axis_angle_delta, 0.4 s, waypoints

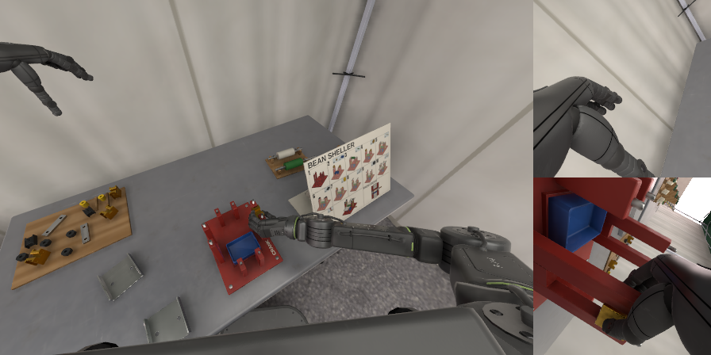R 412 -6 875, 84 42 -33, -47 88 -7, 21, tips 13 20 104, 18 54 105, 3 54 106, -10 51 102, -23 50 92. L 543 360 1229, 27 -10 -96, -90 32 -29, 81, tips 13 10 103, 18 -89 104, 3 -90 105, -11 -90 102, -24 -88 86. Base. Camera 130 -7 1405, 64 -6 -77, -9 -100 0

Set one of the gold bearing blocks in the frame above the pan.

right position: 0.0 -0.2 -5.3; rotation: 0.39 -0.92 -0.07 7.3; gripper: 0.6; thumb: -0.1 1.7 -0.5; index: 0.0 -0.8 -0.2; middle: 0.0 -0.2 -0.1; ring: 0.0 -0.2 -0.1; little: 0.0 0.0 0.0
left position: 0.0 0.0 0.0; rotation: -0.89 -0.36 0.28 0.1
base: 0.0 0.0 0.0
